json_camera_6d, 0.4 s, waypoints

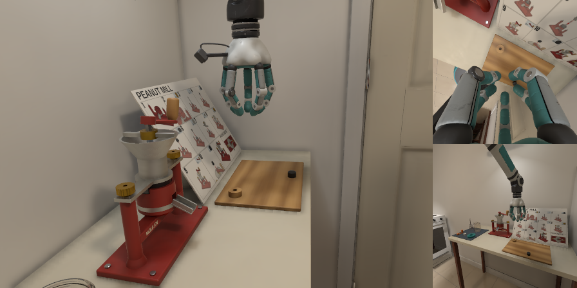R 69 -81 690, 5 96 27, 70 -22 68, 34, tips 0 -25 146, 24 -8 147, 15 20 147, -15 20 147, -23 -8 147. Base. Camera 320, -6 -96 -27
{"arm": {"position": [0.069, -0.081, 0.690], "rotation": [-0.714, -0.155, 0.683, 0.699, -0.224, 0.679], "gripper": 0.034, "thumb": [0.000, -0.025, 0.146], "index": [0.024, -0.008, 0.147], "middle": [0.015, 0.020, 0.147], "ring": [-0.015, 0.020, 0.147], "little": [-0.023, -0.008, 0.147]}, "base": [0.000, 0.000, 0.000]}

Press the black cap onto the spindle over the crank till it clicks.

{"arm": {"position": [0.183, -0.007, 0.778], "rotation": [-0.535, -0.199, 0.821, 0.843, -0.194, 0.502], "gripper": 0.034, "thumb": [0.000, -0.025, 0.146], "index": [0.024, -0.008, 0.146], "middle": [0.015, 0.021, 0.146], "ring": [-0.015, 0.021, 0.146], "little": [-0.024, -0.008, 0.146]}, "base": [0.000, 0.000, 0.000]}
